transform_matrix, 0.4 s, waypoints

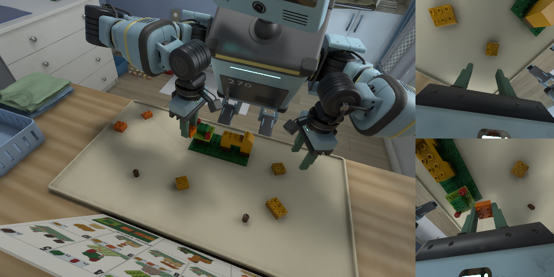R 464 -125 110, 0 -1 -100, 98 -20 1, 31. L 428 190 88, 0 -1 -100, -92 -40 1, 52. Base. Camera 888 47 552, -67 -18 -72, -32 94 6
right matrix: 0.198 0.980 0.004 0.464 0.980 -0.198 -0.014 -0.125 -0.013 0.006 -1.000 0.110; gripper: 0.031
left matrix: 0.399 -0.917 -0.004 0.428 -0.917 -0.399 -0.014 0.190 0.012 0.009 -1.000 0.088; gripper: 0.052
base: 0.000 0.000 0.000

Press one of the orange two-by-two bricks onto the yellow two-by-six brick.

right matrix: 0.093 0.996 0.007 0.424 0.996 -0.093 -0.016 -0.038 -0.016 0.009 -1.000 0.119; gripper: 0.000
left matrix: 0.485 -0.875 -0.004 0.431 -0.875 -0.485 -0.006 0.211 0.003 0.006 -1.000 0.079
